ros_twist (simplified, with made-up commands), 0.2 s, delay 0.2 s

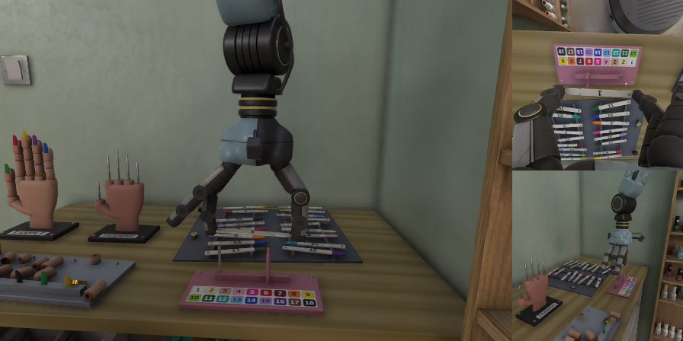R 341 -484 104, 0 2 -100, 27 96 2, 122, tips 0 -72 179, 30 126 156, 0 73 179, -30 126 156. Base. Camera -134 -397 284, 97 -18 -18, -18 -98 0

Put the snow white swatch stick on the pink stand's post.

twist: {linear: {x: -0.002, y: 0.000, z: -0.004}, angular: {x: 0.00, y: 0.00, z: 0.00}}
gripper: {position: 0.107}
thumb: {thumb_x: 0.000, thumb_y: 0.000, thumb_z: 0.000}
index: {index_x: 0.000, index_y: 0.000, index_z: 0.000}
middle: {middle_x: 0.000, middle_y: 0.000, middle_z: 0.000}
ring: {ring_x: 0.000, ring_y: 0.000, ring_z: 0.000}
cmd_vel: {linear: {x: 0.000, y: 0.000}, angular: {z: 0.00}}
